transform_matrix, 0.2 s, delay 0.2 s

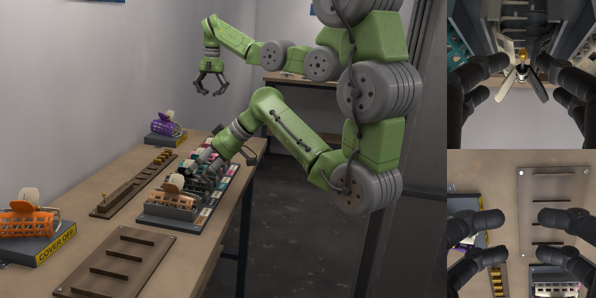R 524 -439 1032, 0 0 -100, -100 0 0, 26, tips 18 -21 131, 18 21 131, -18 20 130, -18 -20 130. L 403 51 940, 65 0 -76, 0 100 0, 23, tips 19 20 147, 18 -19 147, -18 -40 147, -18 41 147. Base. Camera 127 899 1333, 23 -91 -35, -96 -26 4
right matrix: 0.003 -1.000 0.002 0.524 -1.000 -0.003 0.003 -0.439 -0.003 -0.002 -1.000 1.032; gripper: 0.026; thumb: 0.018 -0.021 0.131; index: 0.018 0.021 0.131; middle: -0.018 0.020 0.130; ring: -0.018 -0.020 0.130
left matrix: -0.759 0.003 0.651 0.403 0.000 1.000 -0.005 0.051 -0.651 -0.004 -0.759 0.940; gripper: 0.023; thumb: 0.019 0.020 0.147; index: 0.018 -0.019 0.147; middle: -0.018 -0.040 0.147; ring: -0.018 0.041 0.147
base: 0.000 0.000 0.000

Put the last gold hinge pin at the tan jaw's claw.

right matrix: 0.003 -1.000 0.002 0.524 -1.000 -0.003 0.001 -0.439 -0.001 -0.002 -1.000 1.032; middle: -0.018 0.021 0.130
left matrix: -0.759 0.003 0.651 0.396 0.000 1.000 -0.005 0.052 -0.651 -0.004 -0.759 0.948; gripper: 0.020; thumb: 0.018 0.018 0.147; index: 0.018 -0.018 0.147; middle: -0.018 -0.041 0.147
